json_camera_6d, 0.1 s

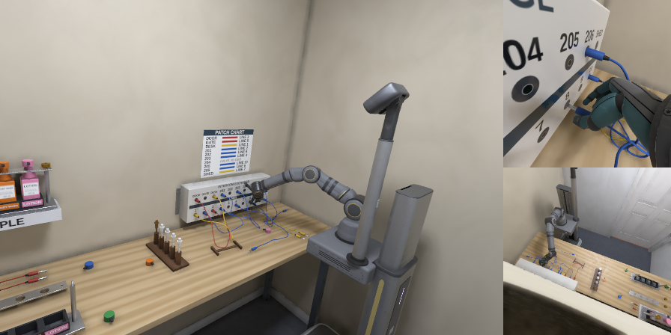R 12 215 1763, -47 66 59, 71 -11 69, 15, tips 13 20 104, 13 59 105, 6 36 63. Base. Camera 777, 11 -96 -26
{"arm": {"position": [0.012, 0.215, 1.763], "rotation": [-0.521, -0.744, 0.417, 0.713, -0.111, 0.692], "gripper": 0.015, "thumb": [0.013, 0.020, 0.104], "index": [0.013, 0.059, 0.105], "middle": [0.006, 0.036, 0.063]}, "base": [0.000, 0.000, 0.000]}

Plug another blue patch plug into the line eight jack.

{"arm": {"position": [0.018, 0.221, 1.756], "rotation": [-0.477, -0.785, 0.395, 0.731, -0.106, 0.674], "gripper": 0.015, "thumb": [0.013, 0.020, 0.104], "index": [0.013, 0.058, 0.105], "middle": [0.006, 0.036, 0.063]}, "base": [0.000, 0.000, 0.000]}
